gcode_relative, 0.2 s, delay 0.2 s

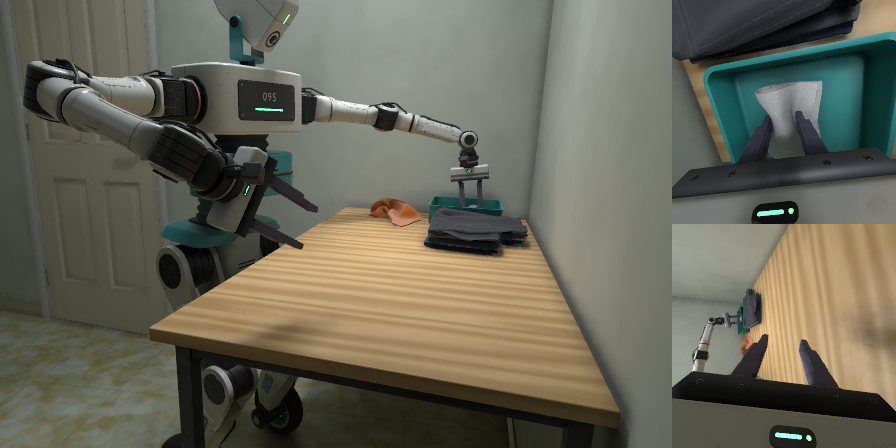R 499 -280 946, 10 86 -51, -6 -50 -86, 58. L 459 702 817, 13 5 -99, -94 -32 -14, 44. Base. Camera 997 -857 1120, -58 79 -22, 80 59 2

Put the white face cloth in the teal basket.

T2 G91 G1 X-1.5 Y-0.8 Z-1.1 A-0.3 B0.3 C0.0 S55.5
